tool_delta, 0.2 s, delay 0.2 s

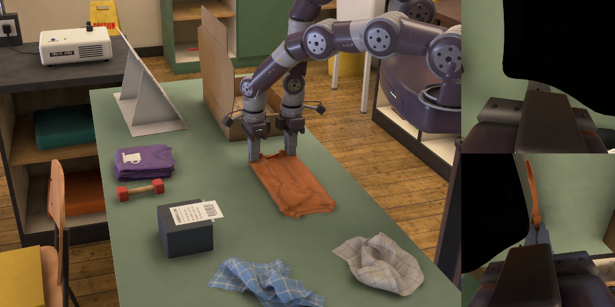R 175 789 1521, 0 100 -1, -27 1 96, 7. L 62 788 1483, 0 100 -1, 28 -1 -96, 3. Base. Camera 815, 0 47 89, 100 1 0

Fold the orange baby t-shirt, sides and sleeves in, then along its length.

R501492462500500500501 L500508461500500500497 B500500500
